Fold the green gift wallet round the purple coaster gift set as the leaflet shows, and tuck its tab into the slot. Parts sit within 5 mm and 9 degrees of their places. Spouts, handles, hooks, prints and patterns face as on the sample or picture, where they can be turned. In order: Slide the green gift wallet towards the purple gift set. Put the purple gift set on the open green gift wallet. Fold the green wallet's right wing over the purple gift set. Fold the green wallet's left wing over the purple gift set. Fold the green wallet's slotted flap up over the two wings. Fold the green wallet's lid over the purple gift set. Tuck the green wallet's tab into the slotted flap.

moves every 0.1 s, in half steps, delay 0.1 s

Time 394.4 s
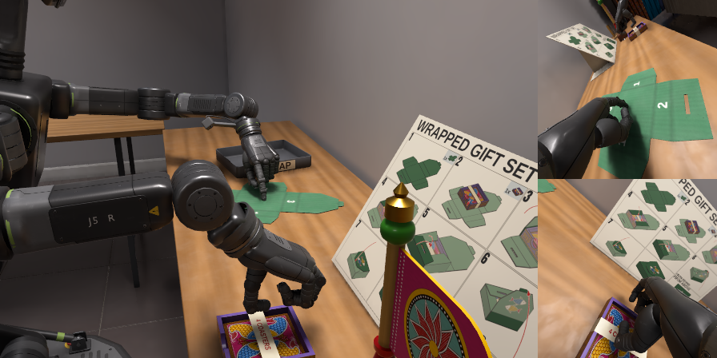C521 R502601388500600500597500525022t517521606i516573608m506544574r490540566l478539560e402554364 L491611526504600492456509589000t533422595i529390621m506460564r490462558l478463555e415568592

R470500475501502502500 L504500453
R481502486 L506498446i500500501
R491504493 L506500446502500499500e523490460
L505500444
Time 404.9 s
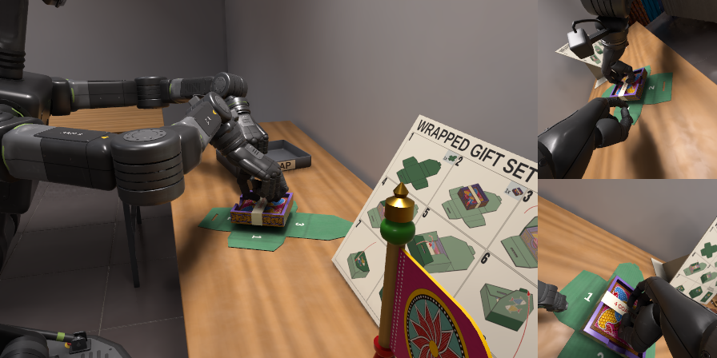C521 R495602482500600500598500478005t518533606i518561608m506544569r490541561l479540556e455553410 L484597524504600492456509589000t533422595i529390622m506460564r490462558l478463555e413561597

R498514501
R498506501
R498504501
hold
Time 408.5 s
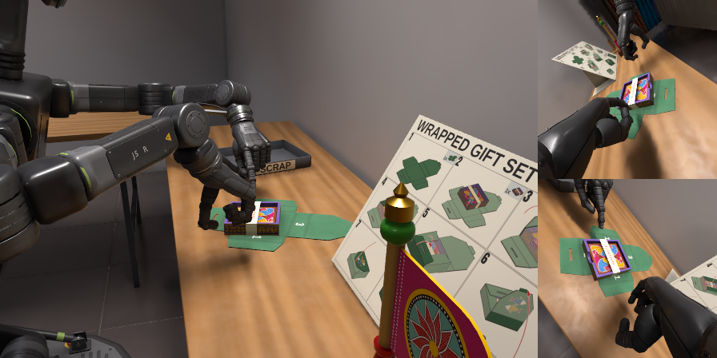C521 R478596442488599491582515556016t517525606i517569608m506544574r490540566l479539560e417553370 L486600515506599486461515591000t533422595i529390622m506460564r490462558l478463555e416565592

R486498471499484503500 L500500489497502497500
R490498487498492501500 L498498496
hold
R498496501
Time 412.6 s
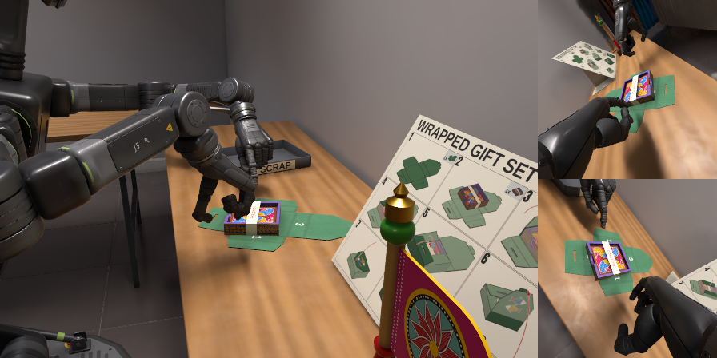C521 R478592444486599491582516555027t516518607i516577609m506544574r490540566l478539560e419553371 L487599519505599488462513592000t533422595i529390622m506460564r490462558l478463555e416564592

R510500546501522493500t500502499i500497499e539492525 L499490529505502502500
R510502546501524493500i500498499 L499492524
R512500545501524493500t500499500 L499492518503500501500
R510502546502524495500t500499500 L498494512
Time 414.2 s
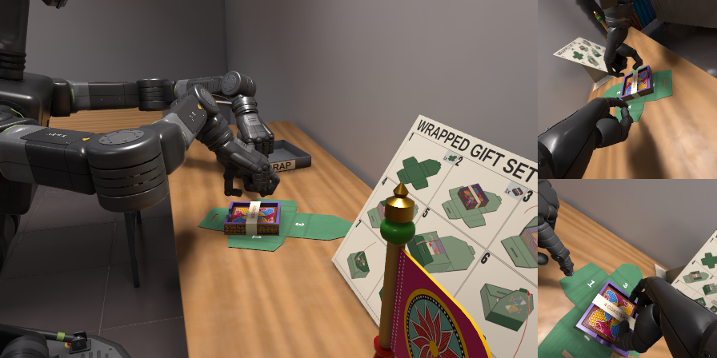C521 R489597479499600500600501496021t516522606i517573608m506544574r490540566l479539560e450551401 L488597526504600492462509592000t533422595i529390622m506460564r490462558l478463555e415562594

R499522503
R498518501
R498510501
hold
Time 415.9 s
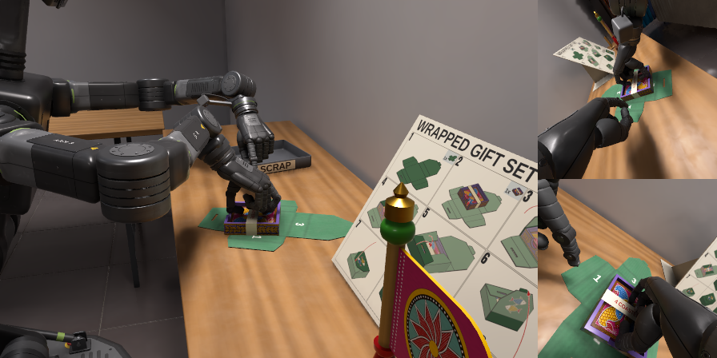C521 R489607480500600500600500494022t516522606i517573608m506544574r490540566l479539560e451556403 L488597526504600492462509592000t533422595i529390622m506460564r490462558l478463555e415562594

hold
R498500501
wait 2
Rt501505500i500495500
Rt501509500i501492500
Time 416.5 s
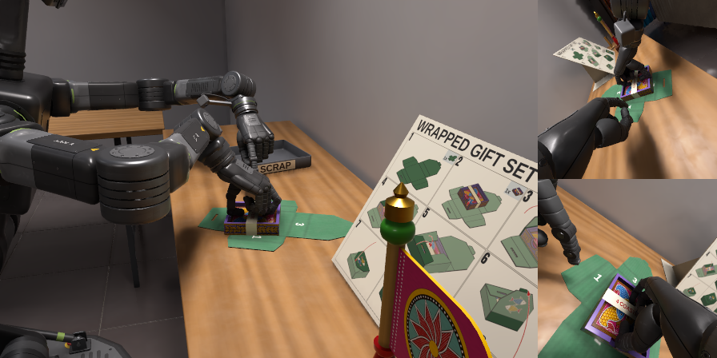C521 R490608480500600500600500494021t516522606i517572607m506544574r490540566l479539560e451557403 L488597526504600492462509592000t533422595i529390622m506460564r490462558l478463555e415562594

R496500502t500502500i500498500m500500499r500500499
Rt500503499i500497499m500500497r500500497l500500498
Rt500504498i500496498m500500497l500500497
Ri501496499m500500497r500500497
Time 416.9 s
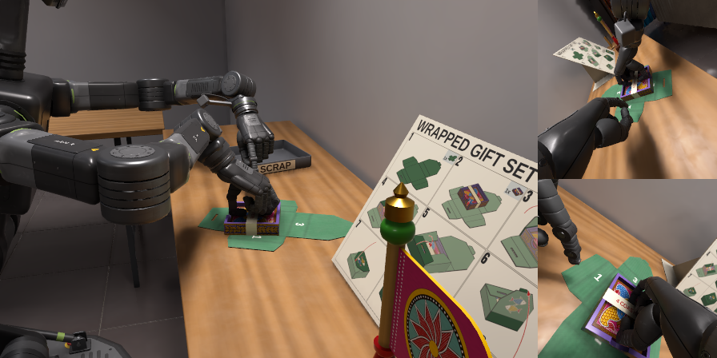C521 R489608480500600500600500494012t517528606i517566607m506544572r490540565l479539558e451557403 L488597526504600492462509592000t533422595i529390622m506460564r490462558l478463555e415562594

Rt501504499i501496499m500500497r500500497l501500497
Rt501503499i501496499m500500497r500500497 L496496502
Rm500500497r500500497l501501498
R498496501t500504499i500495499m500500497r500500497l500500498
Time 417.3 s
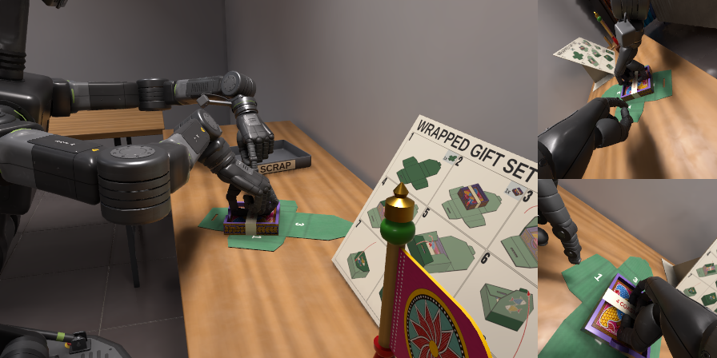C521 R489608480500600500600500494008t518531605i518564606m506544569r490540561l479539555e451557403 L488597526504600492462509592000t533422595i529390622m506460564r490462558l478463555e415562594

R498494501m500500497l500500498
Rt500505499m500500497r500501498l500500498
R498490501i501495499m500500497r500501498l500501498
R498484501t501506498m500501498
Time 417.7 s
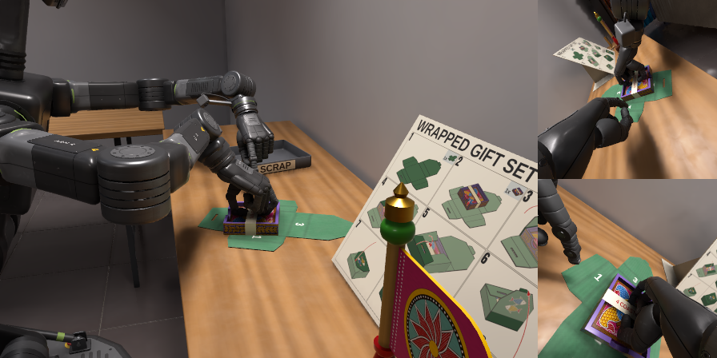C521 R489608480500600500600500494007t517531606i518563607m506544565r491540558l479540552e451557403 L488597526504600492462509592000t533422595i529390622m506460564r490462558l478463555e415562594

R498476501i501494498r499501499l500501499
R498472501e501484502
R498470501t500505498r500502499l500501499e501482502
R498472501i501495498
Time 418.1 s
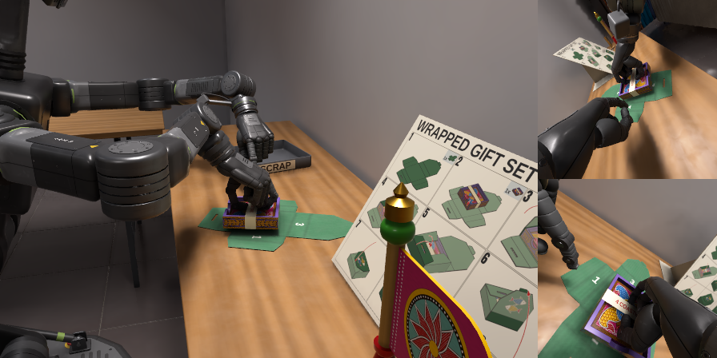C521 R489604480500600500600500494007t518532606i518563607m506545563r490541557l478541551e451555403 L488597526504600492462509592000t533422595i529390622m506460564r490462558l478463555e415562594

R498480501t500504498i501496498l500501500
Rr499501500
Rt500503499
Ri500497499m500500501r500500501l501499501
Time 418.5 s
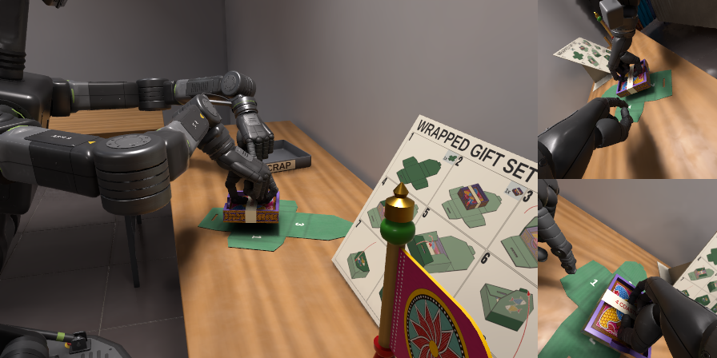C521 R489601480500600500600500494007t517531606i518563607m506545563r490543556l478542551e451553403 L488597526504600492462509592000t533422595i529390622m506460564r490462558l478463555e415562594

hold
Rm500500502
Rr500500501l500500501
hold
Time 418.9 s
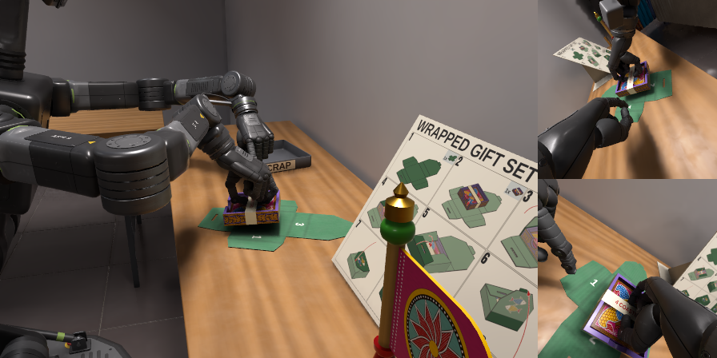C521 R489601480500600500600500494007t517532606i518562607m506545565r490542557l479541552e451553403 L488597526504600492462509592000t533422595i529390622m506460564r490462558l478463555e415562594

Rm500500501r500499501l500500501
Rt500501499m500499502r500499502l500499502
Ri500499500m500499503
R503498503500506500500r500500502l501499502
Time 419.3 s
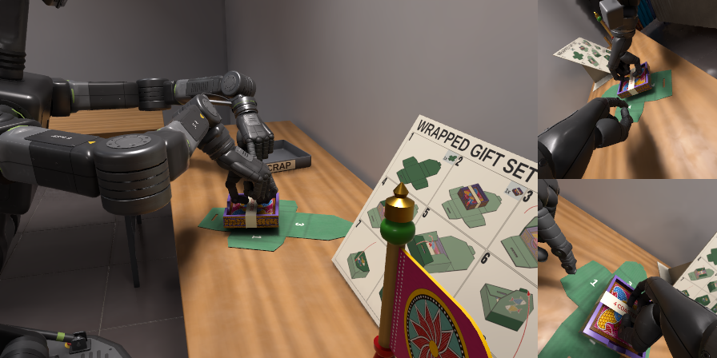C521 R489601480500600500600500494006t517532606i518562607m506544567r490541559l478540554e451553403 L488597526504600492462509592000t533422595i529390622m506460564r490462558l478463555e415562594

R511500506499512498500t501500500m500500503r500500502l501500502
R519504509499520498500r500499503l501500502
R524506510500524500500i500500499m500500503l500500502
R521510509500520500500
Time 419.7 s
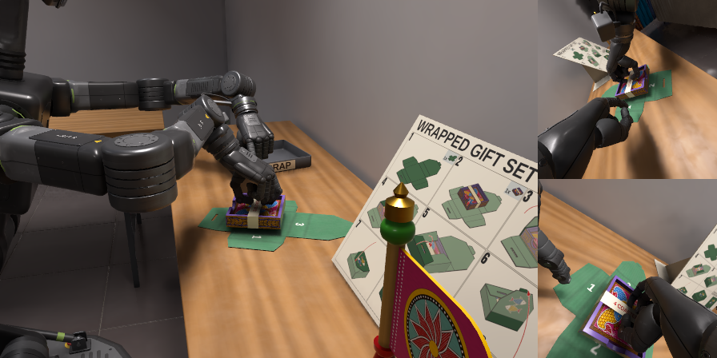C521 R493602481500600500599500484005t518532606i518562608m506544570r490541562l479540556e453554406 L488597526504600492462509592000t533422595i529390622m506460564r490462558l478463555e415562594

R513514505500514500500r500500501l500499501
R503514503m500500501r500500501l500499501
R498510501m500500501
R498506501t500498501i500502501m500500501r500500501l500500501
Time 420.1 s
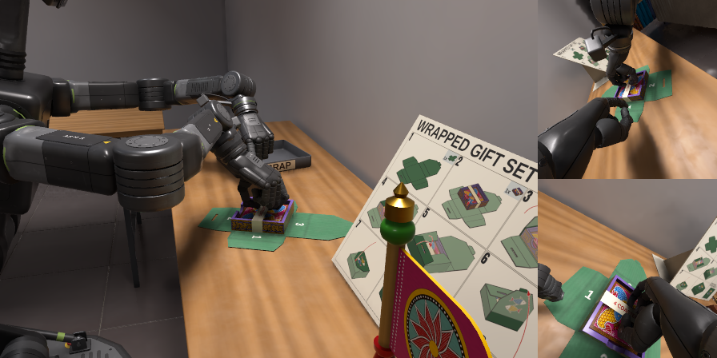C521 R495605482500600500597500476005t518532606i518562607m506543572r490540564l479539558e455555410 L488597526504600492462509592000t533422595i529390622m506460564r490462558l478463555e415562594

Rt499493502i499506501m500500502r500500502l500500501
Rt499493499i499508500l500500502
Rt499492500i499507499
hold
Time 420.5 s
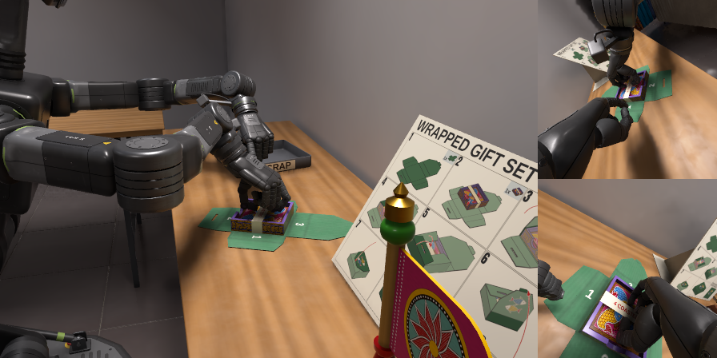C521 R495606482500600500597500476015t517526606i517569608m506543574r490540566l478539559e455556410 L488597526504600492462509592000t533422595i529390622m506460564r490462558l478463555e415562594

Ri500502500
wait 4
R498498501
hold
hold
R498492501
R496484500
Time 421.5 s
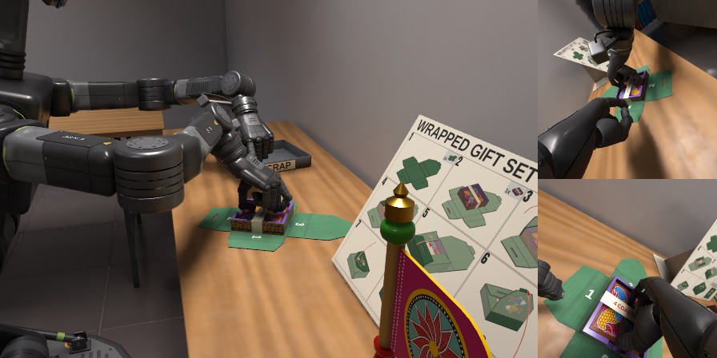C521 R495606482500600500597500476020t516522607i517572607m506543574r490540566l478539560e455556410 L488597526504600492462509592000t533422595i529390622m506460564r490462558l478463555e415562594

R495470498500498500500
R495458493500496500500
R492456482500488500500e487478475
R484464466499480503500e476480454
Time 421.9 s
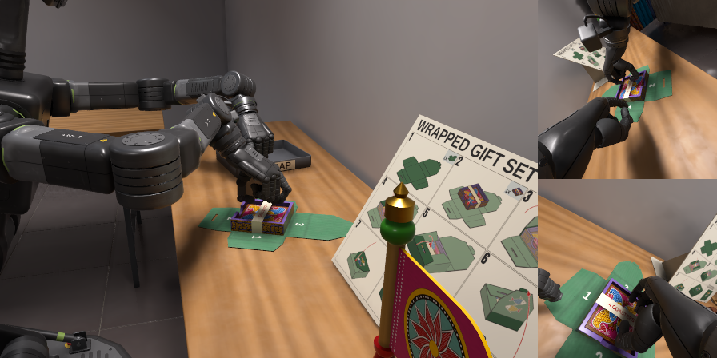C521 R495600481500600500598500478020t516522607i517572607m506543574r490540566l478539560e454554409 L488597526504600491462509592000t533422595i529390622m506460564r490462558l478463555e415562594

R477478449500470506500e461490432
R473488440501464508500
R471492436500462506500 L497498499
R471492434499460507500 L498500496
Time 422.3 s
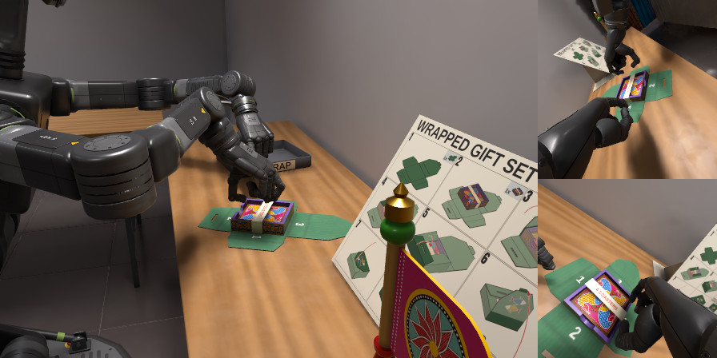C521 R490597470496600500600504500020t516522607i517572607m506543574r490540566l478539560e447552396 L488597526504600491462509592000t533422595i529390622m506460564r490462558l478463555e414561594

R471494434499460507500 L498502490
R471494436499460507500 L498502484497500499500
R469496435499460507500 L496504476495500498500
R469498435499460507500 L496504469494500496500
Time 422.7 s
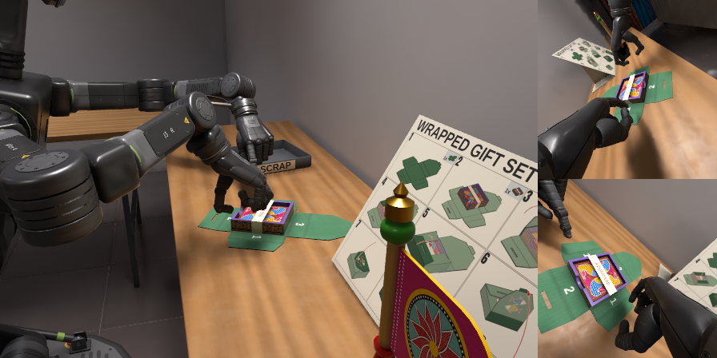C521 R484596457492600497596509527020t516522607i517572607m506543574r490540566l478539560e433552381 L488598523504599491462510592000t533422595i529390622m506460564r490462558l478463555e415562593

R471500436496460506500 L497506467495500498500
R471500436496460506500 L498506468495500498500
R472500438496460506500 L498506468495500498500
R473500444496464506500 L497506471495500498500
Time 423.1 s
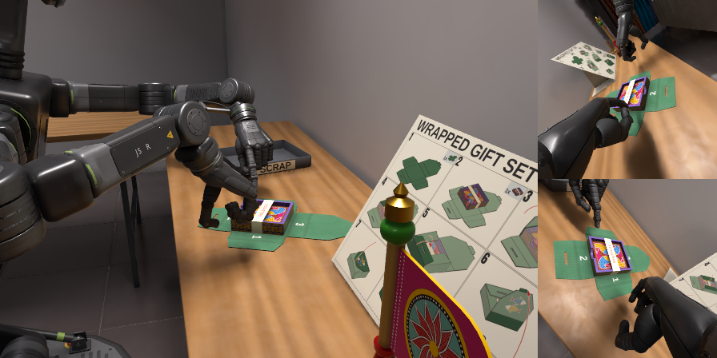C521 R478596443489599492584514552020t516522607i517572607m506543574r490540566l478539560e420553371 L487599516505599487463514592000t533422595i529390622m506460564r490462558l478463555e416564591

R478498457498472505500 L497504477495500498500
R486498471499482503500 L496502486
R492498486499490503500
R496498495498496501500
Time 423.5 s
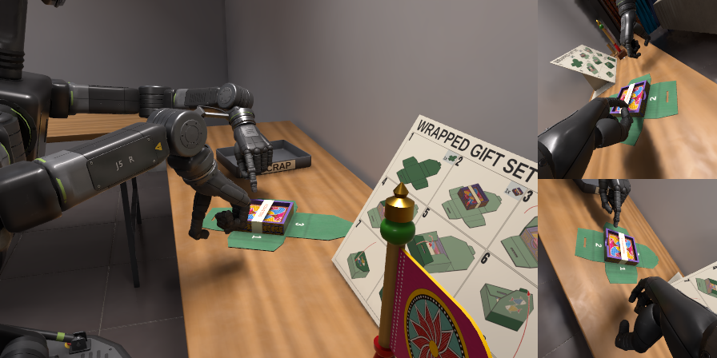C521 R475597435488599489573516566020t516522607i517572607m506543574r490540566l478539560e411553367 L487600512506599484463517591000t533422595i529390622m506460564r490462558l478463555e417566589

L498498501
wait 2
Rt504502501i499503502m500500502
Rt526515503i499518508m499503518r500499507l501500501
Rt544534496i501546505m498528545r498507532l500500514
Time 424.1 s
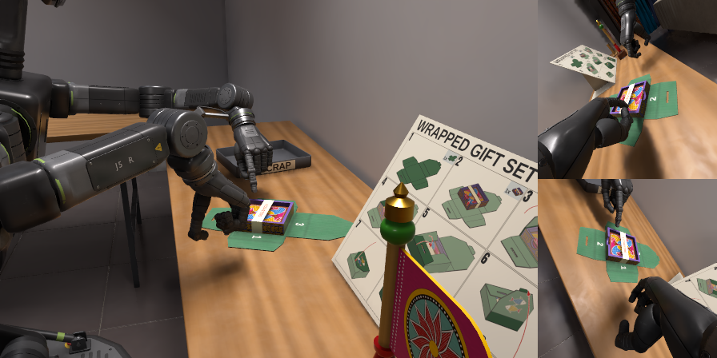C521 R475597435487599488573517566020t517523607i517572608m506543574r490540566l478539560e411553367 L487600512506599484463517591000t533422595i529390622m506460564r490462558l478463555e417566589

Rt544552482i505556494m497579543r494547553l492523540
Rt522559469i508549481m499598512r491592532l482565536
Rt497549469i509526484m500578480r493589500l478580507
Rt488529480i506510491r499552481l486556486
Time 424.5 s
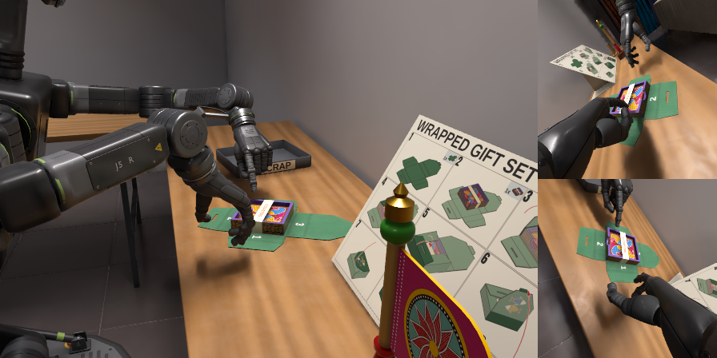C521 R475597435487599488573517566036t571574593i521633606m503617625r484587622l471564602e411553367 L487600512506599484463517591000t533422595i529390622m506460564r490462558l478463555e417566589

Rt495510491i503500499m501510491
Rt497498505i502492508m500477516r502493505l500502498
Rt493489514i502481516m501420519r503450518l504477514
Rt483483518i502476518m501394479r506408493l514435509
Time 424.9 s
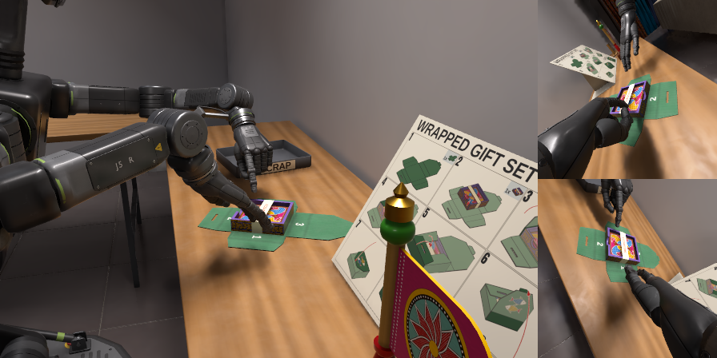C521 R475597435487599488573517566027t561601575i527640600m504646609r483636605l457619589e411553367 L487600512506599484463517591000t533422595i529390622m506460564r490462558l478463555e417566589

Rt475483513i502481512m501423441r506416452l519423474
Rt480489507r500456440l514447455
Rt488496501i500493504r501492463l507485460
Rt497497501i499494503m500500494l502500483
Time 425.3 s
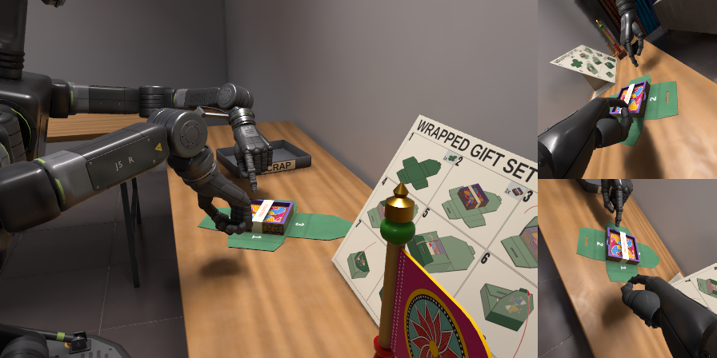C521 R475597435487599488573517566000t536582594i529616618m505540570r489537572l476537572e411553367 L487600512506599484463517591000t533422595i529390622m506460564r490462558l478463555e417566589

Rt500497501m500500498r501500497l501501494
R496500502t501497501i500498501r500500498 L498500496
R497506503 L497506488
R497512503t500499500r500500499 L497514477
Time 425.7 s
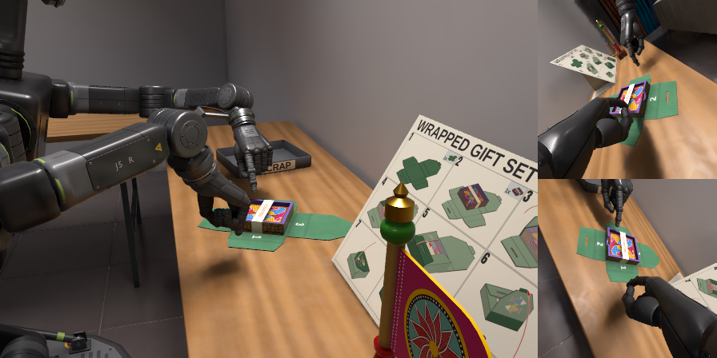C521 R475597435487599488573517566000t533579595i529610621m505540564r490538559l478537555e411553367 L487600511506599484463517591000t533422595i529390622m506460564r490462558l478463555e417567589

R497518503 L498520468e510506483
R497522503 L499524472e508506484
R497526503 L498522484499500498500
R496524506 L498520494
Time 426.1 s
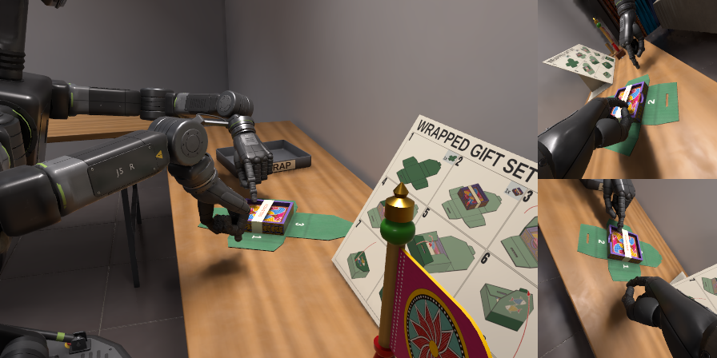C521 R475601435487598488573517566000t533578595i529610622m505540564r490538559l478537555e411554367 L487605506506599484463517591000t533422595i529390622m506460564r490462558l478463555e418568586

R496522506500502500500 L498520501
R499518509 L498518501
R500514511 L496516502
R501508513 L496516502
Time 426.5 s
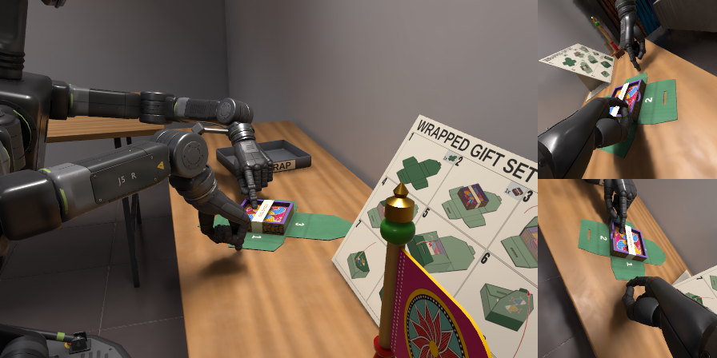C521 R474606436487598488573517566000t533578595i529610622m505540564r490538559l478537555e411554367 L487608505507598483463518591000t533422595i529389621m506460564r490462558l478463555e418570586

R502500514 L498514501
R502498514
R503498512 Li500504502
Li499505502
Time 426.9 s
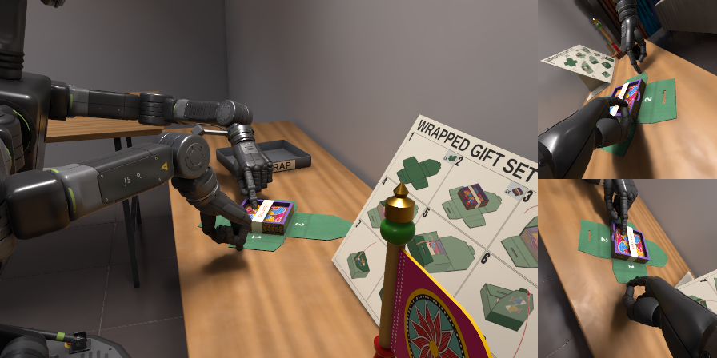C521 R475607439487599489573517566000t533578595i528608622m505540564r490538559l478537555e414555368 L487609505508598482463520591000t533422595i529387620m506460564r490462558l478463555e417571586

Li499505502
Ri501504498 Li499505502
Li499505502
Ri502505498 Li499506502
R497498503
R498496505i502506498 Li499506502
R498494505i502507497
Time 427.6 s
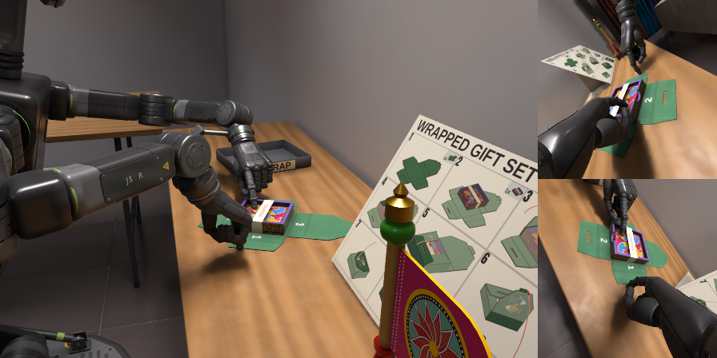C521 R475607439487599489574517565000t533578595i528607622m505540564r490538559l478537555e414555369 L487609505508598481463520591000t533422595i529389621m506460564r490462558l478463555e418572586

R500488504 Li499506502
R499480507i503508497
R499474507i503507497 Li499507503
R499472509501498497500
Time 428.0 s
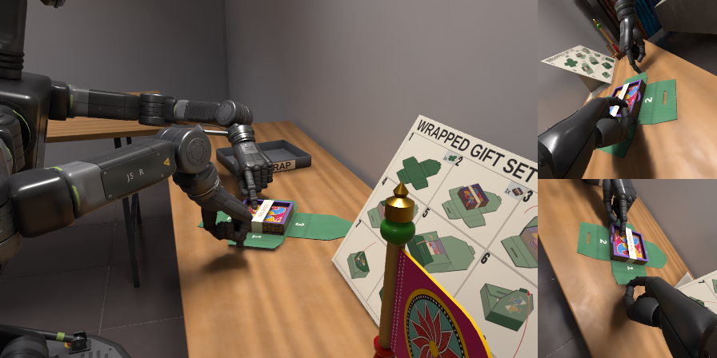C521 R475605440487598488574518565000t533578595i528607622m505540564r490538559l478537555e415555369 L487609505508598481463520591000t533422595i529389621m506460564r490462558l478463555e418572586

R500472511504498494500i503508497
R499474513510498492500i503507497
R498478516514500488500i503508497
R498484516515500485500 Li499507503
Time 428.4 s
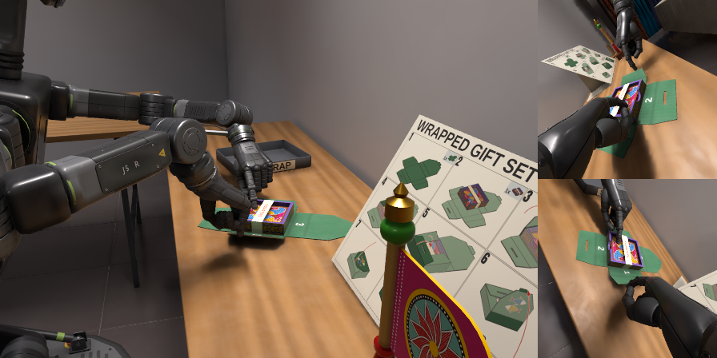C521 R475600441491599492574512566000t533578595i528607622m505540564r490538559l478537555e414554369 L487609505508598481463521591000t533422595i529389621m506460564r490462558l478463555e418571586

R496496506515498483500i504510496
R493510494515498483500i504510496
R492524482515498483500
R490532476517500484500i502507497e438504480
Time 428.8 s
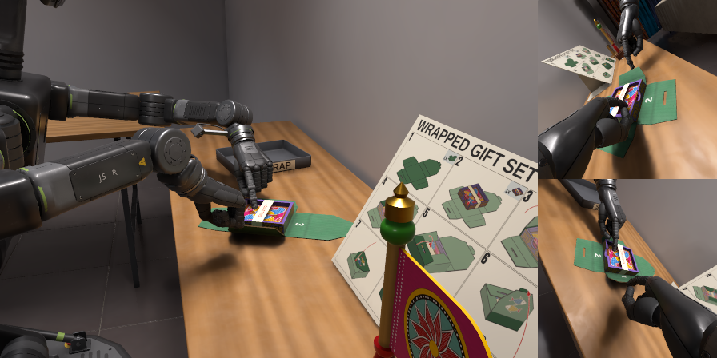C521 R475600441503600502574496567000t533578595i530612620m505540564r490538559l478537555e406554366 L487609505508598481463521591000t533422595i529389621m506460564r490462558l478463555e418571586

R492536475516500482500i501505498
R494536481515500483500i499498501 Li499507502
R493540488513500484500i497494503
R495540493514500486500i497494503
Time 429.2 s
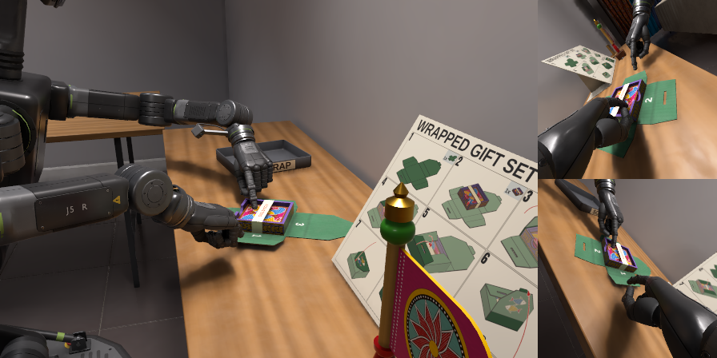C521 R474608437514598513573481566000t533578595i531615619m505540564r490538559l478537555e395554363 L487609505508598481463521591000t533422595i529389621m506460564r490462558l478463555e417571586

R498530501512500488500 Li499508502
R500520506509500490500i500498501
R501508513i500499500 Li499508503
R501500517501500497500 Li499509503
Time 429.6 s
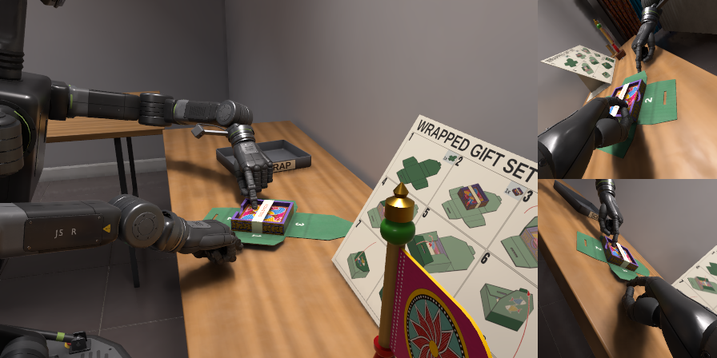C521 R475614438522595520571470564000t533578595i529610622m505540564r490538559l478537555e392554362 L487609505508598481463520591000t533422595i529390621m506460564r490462558l478463555e418571586

R501490519
R502484521
R504484524 Li499509503
R504488531497498503500i503505498
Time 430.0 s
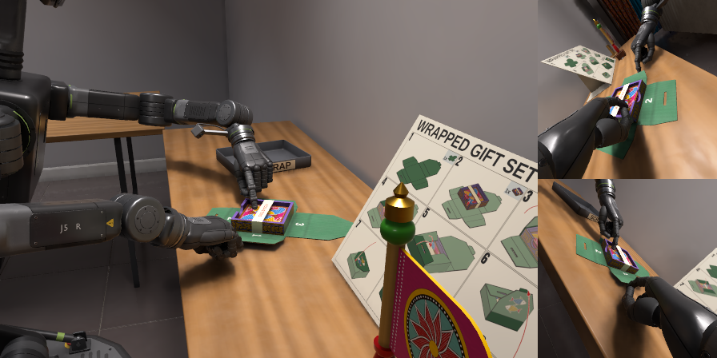C521 R475612441523595520571469563000t533578595i526604623m505540564r490538559l478537555e393554362 L487608505508598481463520591000t533422595i528391621m506460564r490462558l478463555e418571586

R506496534494498507500i504506498 Li500508503
R506498534492498508500i504507498
R504492531494498507500i505508498
R501482530495498504500i506512496 Li502504502
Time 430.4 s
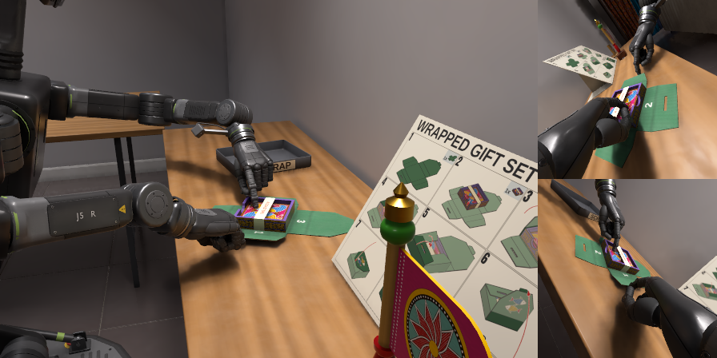C521 R476611446520596518572473564000t533578595i526604623m505540564r490538559l478537555e399555363 L488608505508598481463521590000t533422595i527393622m506460564r490462558l478463555e417571586

R503478527i506509497 Li502504502
R503480529i507509496 Li503503501
R505478528495498504500i506506497
R505470522
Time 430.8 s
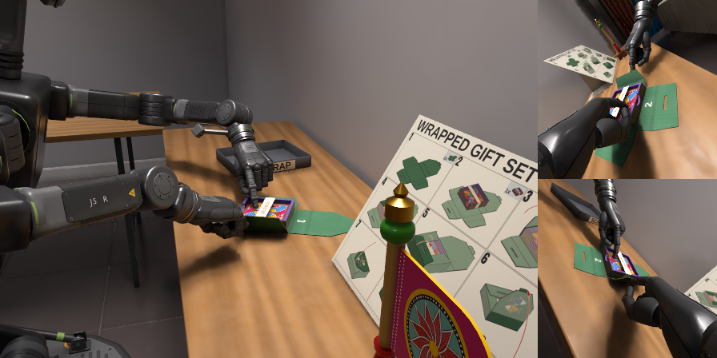C521 R477607451518597517572475564000t533578595i531612621m505540564r490538559l478537555e404555365 L488608506508598481462521590000t533422595i528392622m506460564r490462558l478463555e417571586

R504468520i501503498 Li502503501
R503472523498500501500i501502499
R503484527496500502500i500501499
R505498528 Li502502501
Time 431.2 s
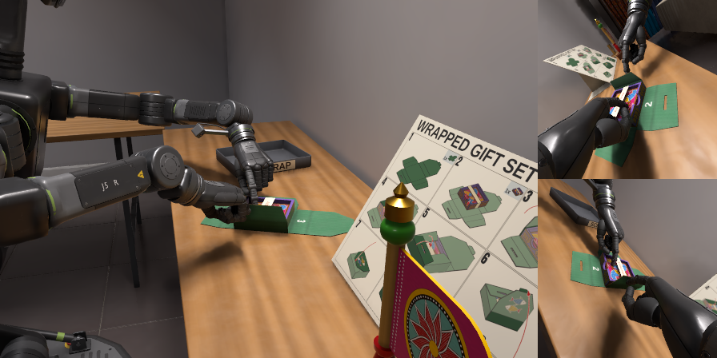C521 R478602455517597515573478565000t533578595i532614620m505540564r490538559l478537555e408555366 L488608506508598481462521590000t533422595i529392622m506460564r490462558l478463555e417571586

R502512521499500503500i499501500
R500522511i498499501
R497522503i498501500
R497522499i498498501
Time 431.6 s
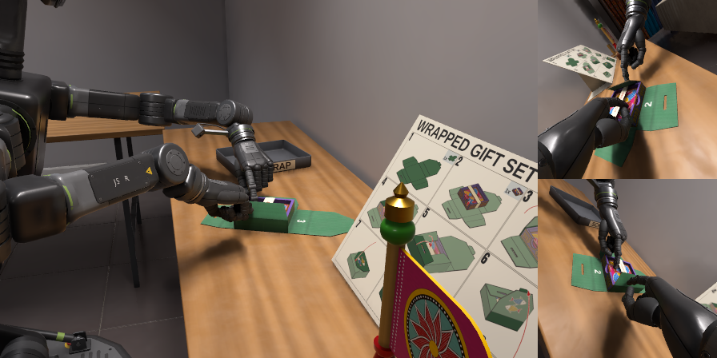C521 R479604458516598515573478565000t533578595i530615619m505540564r490538559l478537555e413555368 L488608506508598481462521590000t533422595i529390622m506460564r490462558l478463555e417571586

R497520497 Li502503501
R498516496i499496502
R498512494
hold
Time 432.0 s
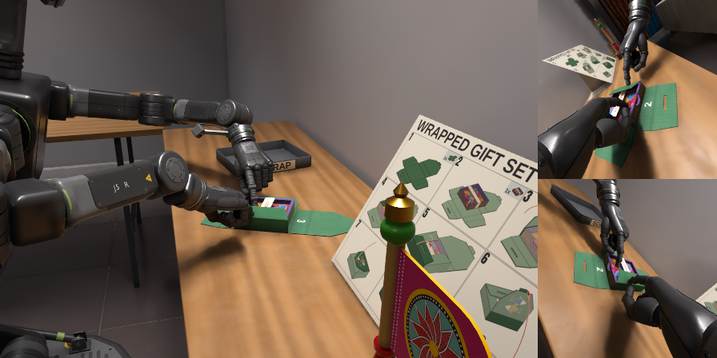C521 R479607458516597516572477565000t533578595i530618618m505540564r490538559l478537555e413555368 L488608506508598481462521590000t533422595i529390621m506460564r490462558l478463555e417571586

Ri498493503 Li501503501
Ri498492504
Ri497490504
Ri497489505
Ri497488505
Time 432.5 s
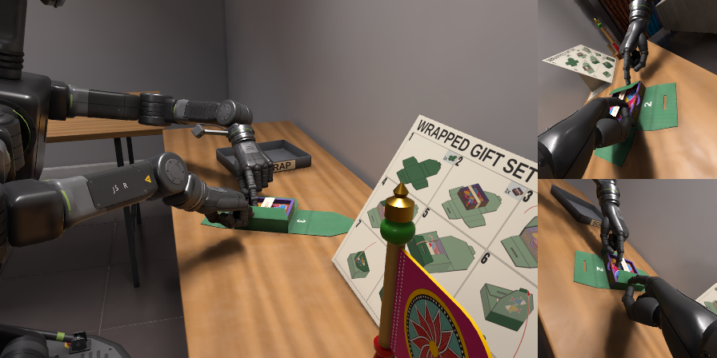C521 R479607458517597516572477565000t533578595i530618618m505540564r490538559l478537555e412555368 L488609506508598481462521590000t533422595i529390621m506460564r490462558l478463555e417571586

Ri498487505
Ri498485505
Ri498485505 Li501504502
Ri499486505
